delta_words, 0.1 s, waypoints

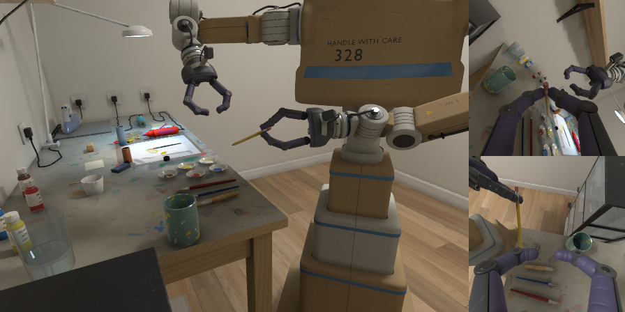R -58 149 700, 30 81 -49, -85 0 -53, 21, tips 0 -19 130, 0 19 131. L 66 181 641, -100 2 0, -2 -85 52, 1, tips 0 9 146, 0 -9 146. Camera 1185, -2 35 94, 100 5 0

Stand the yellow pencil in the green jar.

R left 49 down 1 near 31 tipnear 1 cw 5 tipright 1 open 25t500485501i500514501 L right 3 up 37 near 4 tipnear 12 cw 4 tipright 4 close 1t500486493i500521489
